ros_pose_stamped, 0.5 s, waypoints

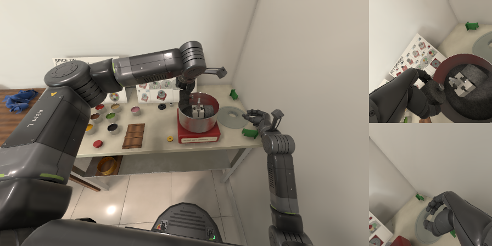R 555 -246 146, 72 58 -38, 62 -79 -4, 19, tips 15 30 124, 23 64 125, 6 64 125, -10 40 66, -21 39 59. L 542 59 240, -3 17 -98, -100 -10 1, 61, tips 15 -10 125, 24 -86 125, 7 -86 125, -10 -43 56, -22 -42 51. Base. Head 7 47. Camera 86 9 578, 66 8 -75, 12 -99 0
right_pose: {position: {x: 0.5548, y: -0.2458, z: 0.1459}, orientation: {x: -0.790, y: -0.261, z: -0.519, w: 0.196}}
right_gripper: {position: 0.0194}
right_thumb: {thumb_x: 0.0152, thumb_y: 0.0297, thumb_z: 0.1241}
right_index: {index_x: 0.0235, index_y: 0.0643, index_z: 0.1249}
right_middle: {middle_x: 0.0061, middle_y: 0.0641, middle_z: 0.1252}
right_ring: {ring_x: -0.0098, ring_y: 0.0403, ring_z: 0.0659}
right_little: {little_x: -0.0213, little_y: 0.0391, little_z: 0.0593}
left_pose: {position: {x: 0.5416, y: 0.0593, z: 0.2402}, orientation: {x: -0.737, y: 0.670, z: 0.068, w: 0.055}}
left_gripper: {position: 0.0609}
left_thumb: {thumb_x: 0.0154, thumb_y: -0.0102, thumb_z: 0.1247}
left_index: {index_x: 0.0241, index_y: -0.0860, index_z: 0.1255}
left_middle: {middle_x: 0.0068, middle_y: -0.0862, middle_z: 0.1254}
left_ring: {ring_x: -0.0101, ring_y: -0.0431, ring_z: 0.0557}
left_little: {little_x: -0.0220, little_y: -0.0420, little_z: 0.0506}
base: {forward: 0.0000, left: 0.0000, turn_left: 0.000}
head: {pan: 0.120, tilt: 0.819}

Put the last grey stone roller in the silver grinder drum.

right_pose: {position: {x: 0.5546, y: -0.2457, z: 0.1459}, orientation: {x: -0.790, y: -0.262, z: -0.519, w: 0.197}}
right_gripper: {position: 0.0199}
right_thumb: {thumb_x: 0.0153, thumb_y: 0.0294, thumb_z: 0.1242}
right_index: {index_x: 0.0231, index_y: 0.0636, index_z: 0.1243}
right_middle: {middle_x: 0.0061, middle_y: 0.0642, middle_z: 0.1253}
right_ring: {ring_x: -0.0099, ring_y: 0.0404, ring_z: 0.0660}
right_little: {little_x: -0.0211, little_y: 0.0391, little_z: 0.0594}
left_pose: {position: {x: 0.5480, y: 0.0415, z: 0.1911}, orientation: {x: -0.762, y: 0.642, z: 0.066, w: 0.056}}
left_gripper: {position: 0.0464}
left_thumb: {thumb_x: 0.0187, thumb_y: -0.0518, thumb_z: 0.1134}
left_index: {index_x: 0.0223, index_y: -0.0631, index_z: 0.1225}
left_middle: {middle_x: 0.0060, middle_y: -0.0642, middle_z: 0.1204}
left_ring: {ring_x: -0.0103, ring_y: -0.0434, ring_z: 0.0555}
left_little: {little_x: -0.0216, little_y: -0.0420, little_z: 0.0505}
base: {forward: -0.0001, left: 0.0000, turn_left: 0.000}
